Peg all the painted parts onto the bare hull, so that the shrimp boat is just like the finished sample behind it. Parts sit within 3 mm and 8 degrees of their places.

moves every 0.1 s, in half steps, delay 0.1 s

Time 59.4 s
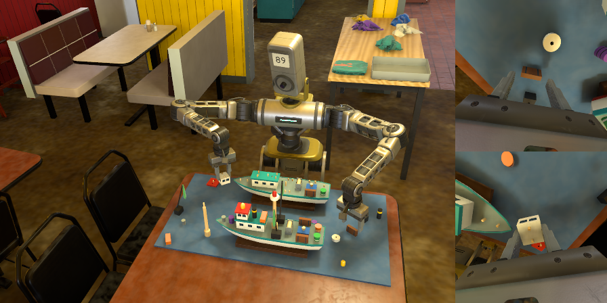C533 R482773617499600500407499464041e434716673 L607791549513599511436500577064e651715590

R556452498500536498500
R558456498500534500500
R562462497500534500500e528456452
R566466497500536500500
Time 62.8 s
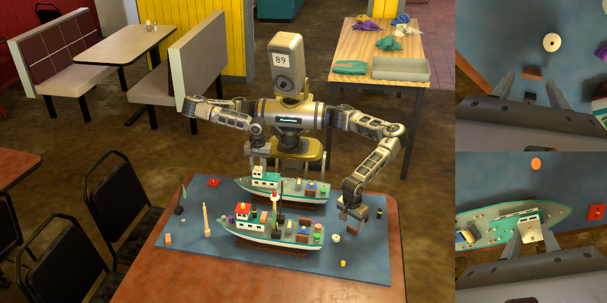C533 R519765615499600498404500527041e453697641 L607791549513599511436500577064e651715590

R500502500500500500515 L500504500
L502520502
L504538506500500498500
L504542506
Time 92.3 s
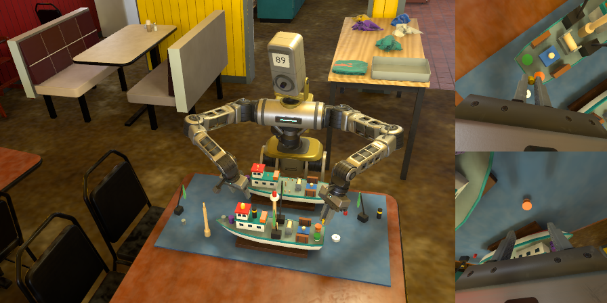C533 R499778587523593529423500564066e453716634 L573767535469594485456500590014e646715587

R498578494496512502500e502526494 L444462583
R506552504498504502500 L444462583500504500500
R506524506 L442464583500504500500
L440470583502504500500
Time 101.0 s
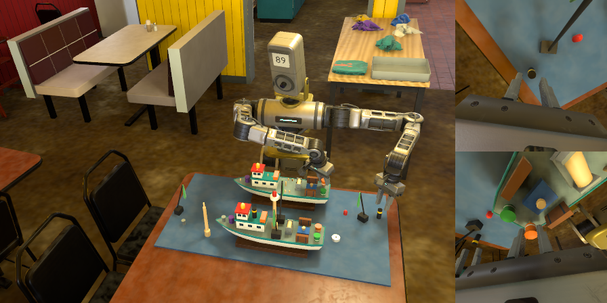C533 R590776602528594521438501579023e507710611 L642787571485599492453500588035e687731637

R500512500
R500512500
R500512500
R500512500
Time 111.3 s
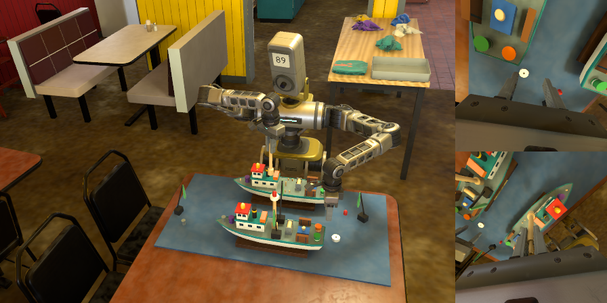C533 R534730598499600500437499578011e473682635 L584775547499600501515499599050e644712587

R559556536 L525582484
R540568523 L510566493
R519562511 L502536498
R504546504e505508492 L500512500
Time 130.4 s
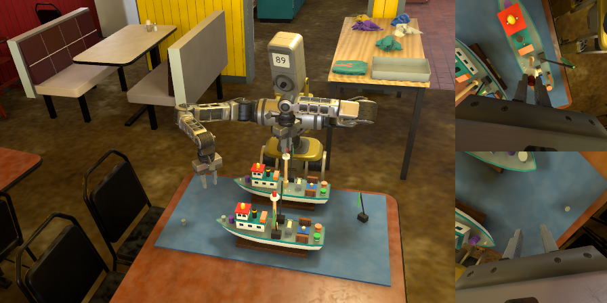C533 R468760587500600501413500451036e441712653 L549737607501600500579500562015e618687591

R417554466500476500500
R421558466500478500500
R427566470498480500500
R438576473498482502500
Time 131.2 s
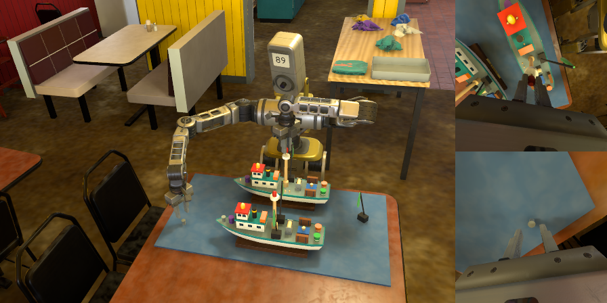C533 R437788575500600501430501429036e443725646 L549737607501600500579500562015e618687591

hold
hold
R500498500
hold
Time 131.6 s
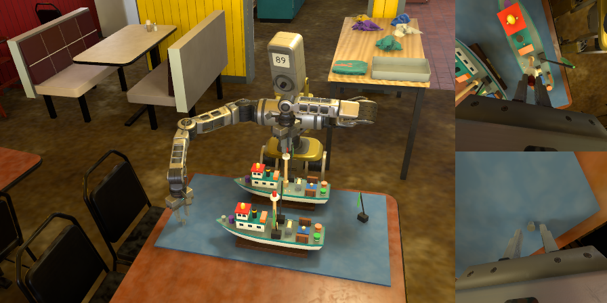C533 R437792575500600500430500428036e443727646 L549737607501600500579500562015e618687591

hold
L500502500
L500504500
L500508500
L500512500
L500512500
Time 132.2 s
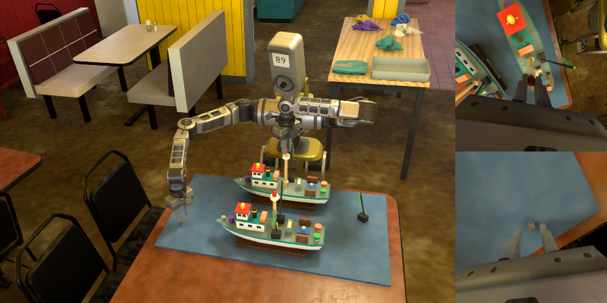C533 R437792575500600500430500428036e443726646 L548738607501600500579500562015e618687590

L500512500
L500512500
L500512500
L500508500
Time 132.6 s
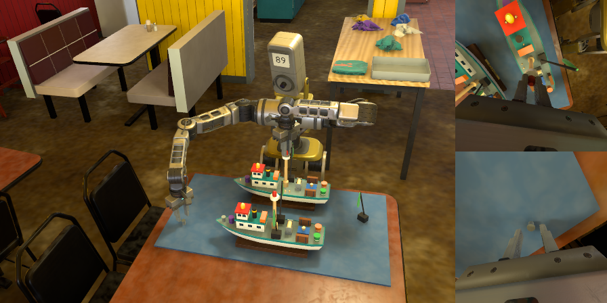C533 R437792575500600500430500428036e443726646 L549740607501600500579500562015e618688590

hold
hold
R500516500 L500502500500500500516
R500530502
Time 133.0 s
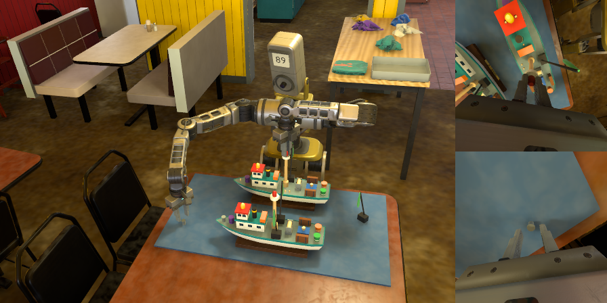C533 R437792575500600500430500428036e443726646 L548741607500600500579500562017e618689589

R498536502
R500532500498500502500
R500518500
R500506500
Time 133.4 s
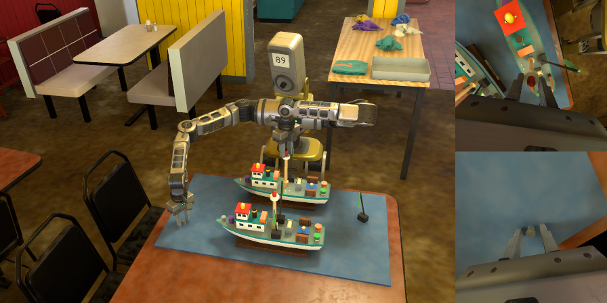C533 R437800575500600500430499428036e443729645 L548741607500600500579500562031e618689589

hold
hold
R500500500500500500464
hold
hold
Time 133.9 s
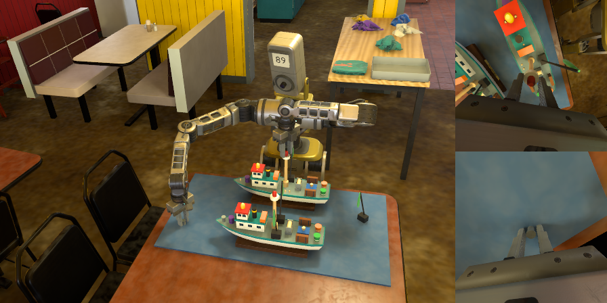C533 R437800575499600500430499428017e443730646 L548741607500600500579500562031e618689589

hold
R502496502 L502496500e504492506
R513474509 L512472493500496500500
R528450520500498500500e486470525 L525452486500490500500e513490509
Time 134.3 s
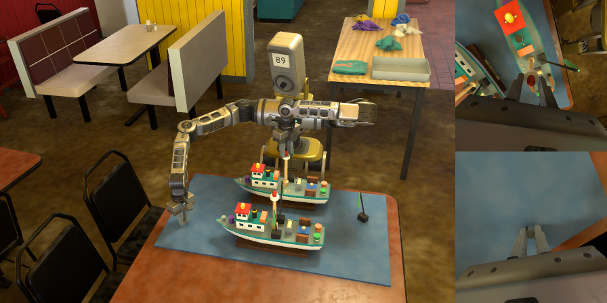C533 R437799575499600500430499428016e443730646 L549740606501600500578500562031e618688590

R549448536500496498500e479468538 L544460475500478500500e549492510
R568460553502494498500 L561484465500468502500e567500513
R579468560502494500500 L565500463500464500500e571510513
R581470560502494500500 L561506463500464500500e563514511
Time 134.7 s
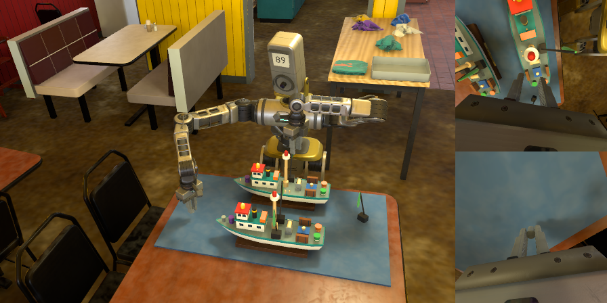C533 R449789584500600499433499426016e439724654 L559734600500600500566500575031e629687592

R579472558502492498500 L558510465500464500500e559516511
R579470558500492498500 L556510468500464500500e555516514
R581470560500494500500 L554512470500464498500e549516514
R581470560502494500500 L552510470500464498500e547516514
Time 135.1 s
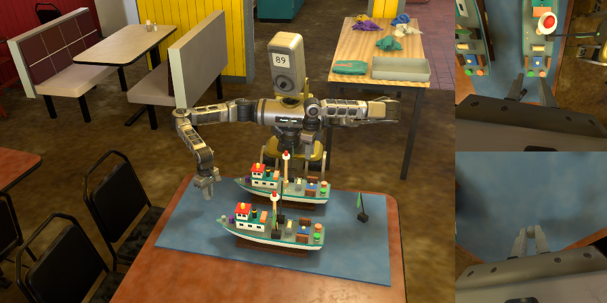C533 R466782597500600499437499422016e436721661 L572736593500600500543500590031e642690595

R581470558502492500500 L552510470500464500500e545516517
R581470558502492500500 L552510470500466500500
R581470560502494498500 L550510470500466500500
R579472558502494498500 L550510470500464498500
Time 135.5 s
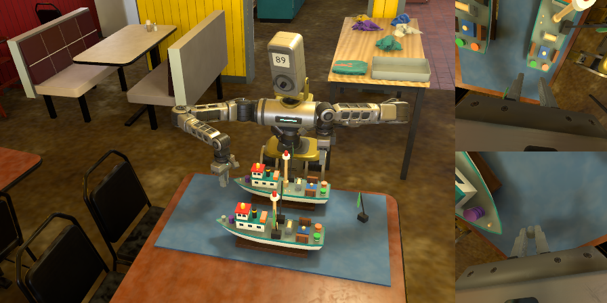C533 R484776609499600500441499419016e436719663 L583738586500600500518500598031e652694598

R574480554502494500500 L550510470500464498500
R564490547 L552510470498464500500
R540510529500498498500 L552510470500464500500
R517526513500498498500e502502494 L552510470500464500500
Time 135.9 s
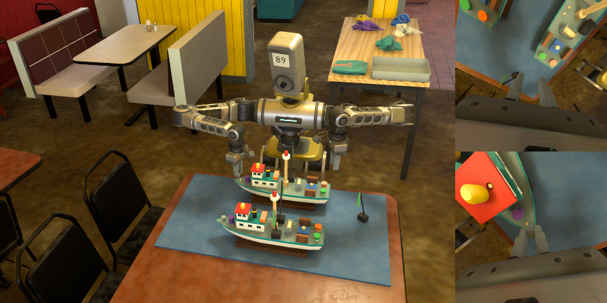C533 R499772620499600500444499417016e438716659 L594740580500600500490500600031e660699602

R502522502 L552510468500464500500
L556510468498464500500
L558512467500464498500e526514522
R500500500 L560516465500466498500
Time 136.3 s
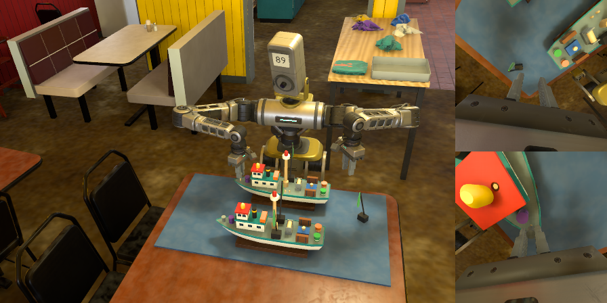C533 R500776621500600500444500417016e438716658 L606743573500600500464500593031e667704606

L559526463500466500500
L556540466500466500500
L538550477500478500500
L517552491498490500500
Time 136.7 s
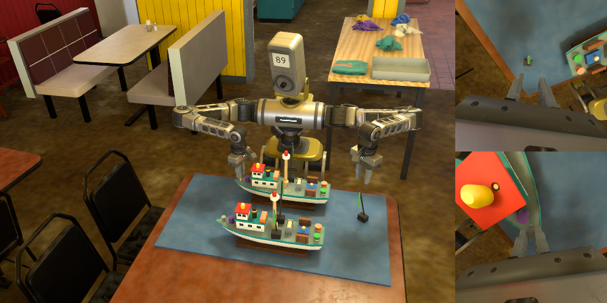C533 R500776621500600500444500417016e438716658 L617748566500600501444499583031e672708610

L506532498
L502510500
hold
hold
R500502500
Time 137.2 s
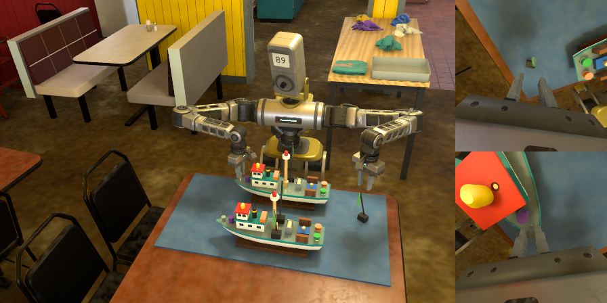C533 R500776621500600500444500417016e438716658 L619755565500600500440500580031e673712611

R500504500
R500506500
R500510500
R500512500
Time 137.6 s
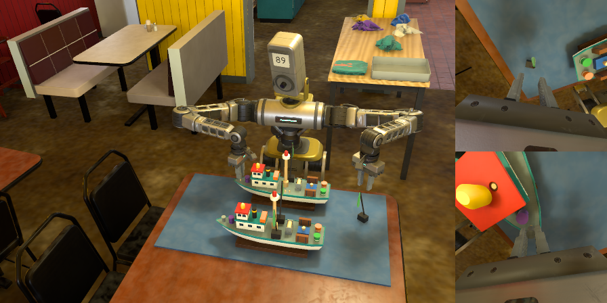C533 R500777621500600500444500417016e438717658 L619755565500600500440500580031e673712611

R500512500
R500512500
R500512500
R500510500
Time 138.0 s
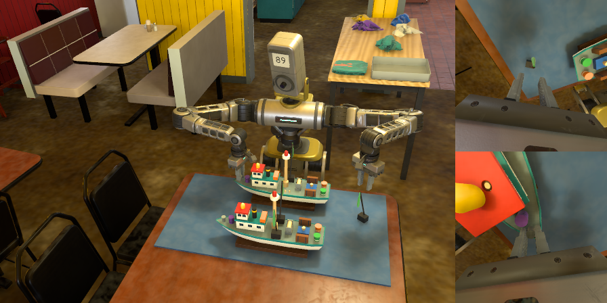C533 R500779621500600500444500417016e438718658 L619755565500600500440500580031e673712611

hold
hold
R500502500500500500516 L498540500502502500500
L498578500
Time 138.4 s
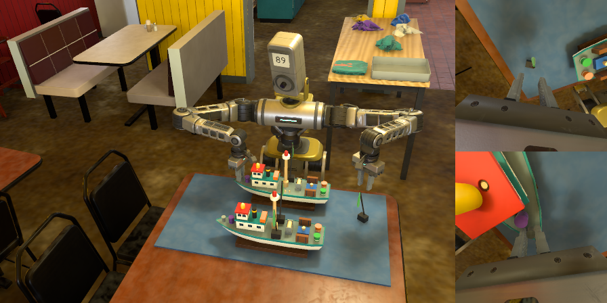C533 R499780621500600500444500417016e438718657 L619756564500600500440500580031e673712611

R500502500 L500592500500502500500
L500582500e502514500
L500560500
L500536500
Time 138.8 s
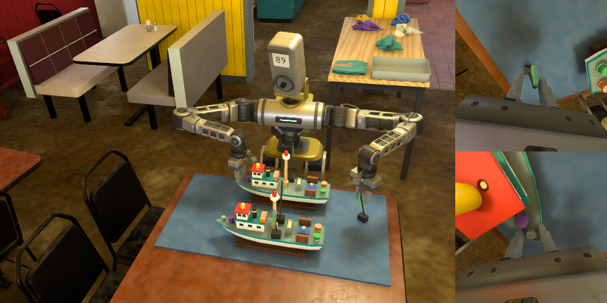C533 R500781621500600500444500417032e438719657 L619773565500600500441500581031e674716611

L502518502
L500504500500500500500
hold
hold
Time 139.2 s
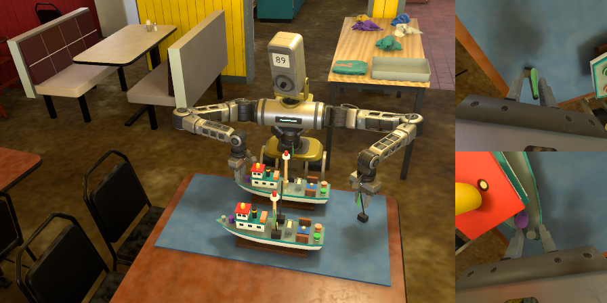C533 R500781621500600500444500417032e438719657 L619777565500600500441500581031e674717611

L502500500500500500469
hold
L500500500
hold
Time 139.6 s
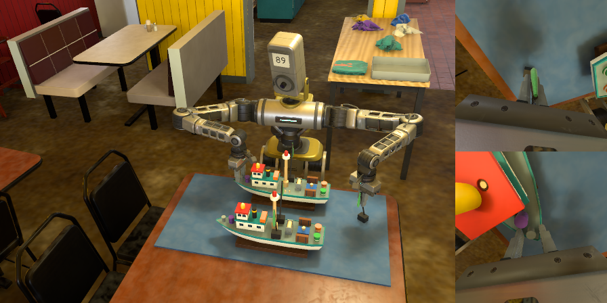C533 R499781621500600500444500417032e438719657 L619777565500600500441500581005e674717611

R498496500 L498494500
R492470499 L492464503
R480442498 L482432505500496500500
R454432498 L461416513500488500500
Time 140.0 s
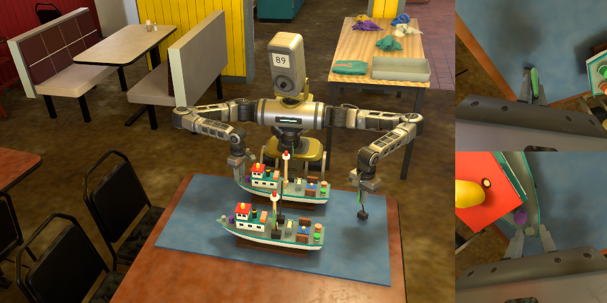C533 R498776620500600500444500417032e438718659 L618772565500600500441500581005e674716610

R428440498 L441416521500482500500
R411452495 L424426526500478500500
R405460495 L414436529502474500500e449446464
R403468495 L408446531502474500500e441442464
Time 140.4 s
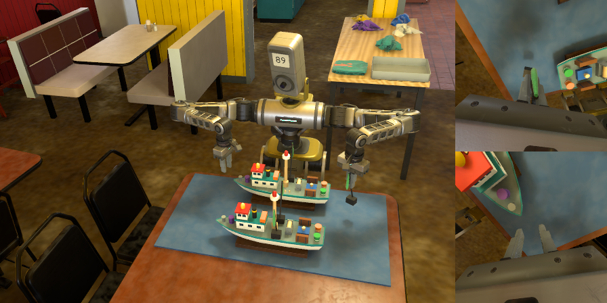C533 R482764620500600500444500417032e434716671 L604755570500600500430500572005e668709606

R405476493 L404452533500472500500e435444467
R419486494 L402460534500472500500e429448469
R438494497 L400468534500470500500
R466498499 L396478534500470502500
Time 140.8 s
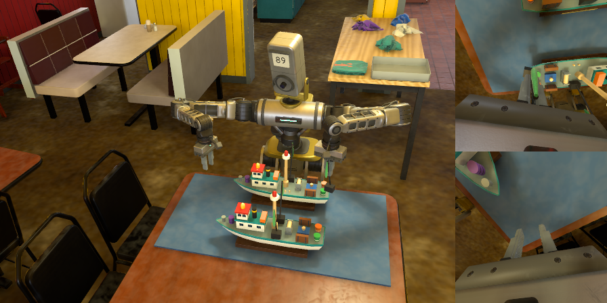C533 R465759619500600500444500417032e433719682 L586746576501600500418500558005e654696599

L396488536500472502500
L396498536500474502500
L396508534500476500500e405468485
L406524531500478500500
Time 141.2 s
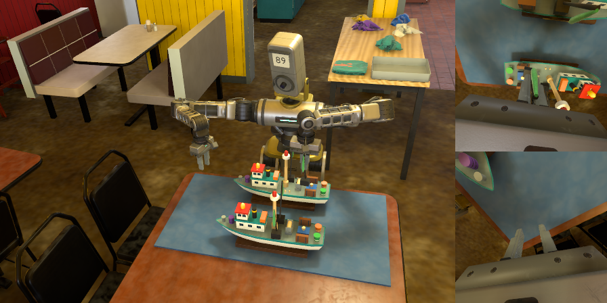C533 R461759619500600500444500417032e433720684 L561744585500600500407500537005e635688593

L424540526500482502500
L457546515500490502500
L484542505
R500500500 L498524500
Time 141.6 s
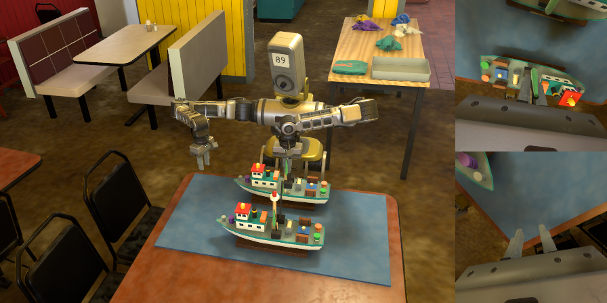C533 R461759619500600500444500417032e433719684 L547752590500600500404500527005e619686591

hold
L502500500
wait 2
L500502500
L500504500
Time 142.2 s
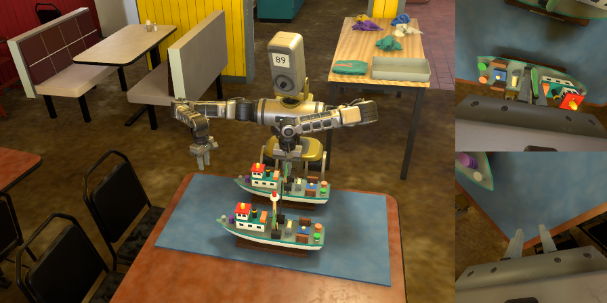C533 R461759619500600500444500417032e433719684 L548754590500600500404500527005e619687590

L502508500
L502510500500502500500
L500510500
L500510500
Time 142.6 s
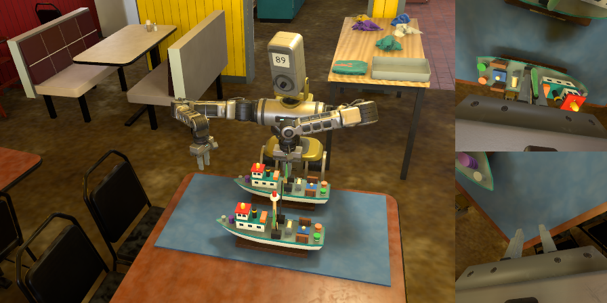C533 R461759619500600500444500417032e433719684 L548755590500600500404500528005e619688590

L500512500
L500512500
L500510500
hold
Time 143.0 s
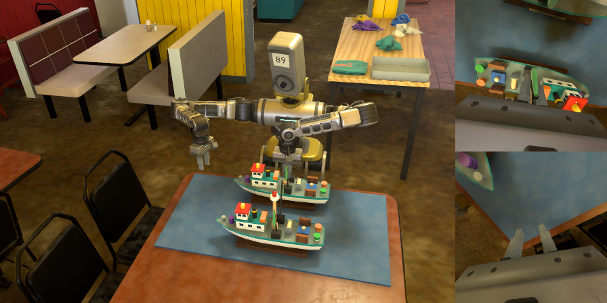C533 R461759619500600500444500417032e433719684 L548757590500600500404500528005e619689589

hold
L500504500500500500531
hold
hold
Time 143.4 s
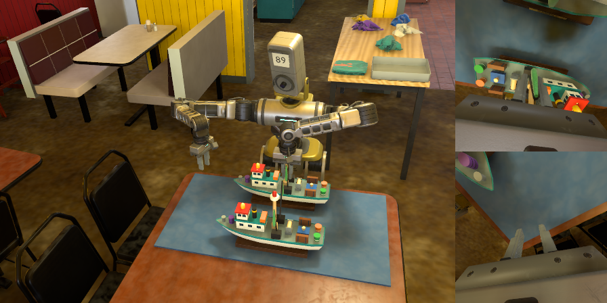C533 R461759619500600500444500417032e433719684 L548758590500600500404500528031e619689589

hold
L502486500
L508454503
L525434510
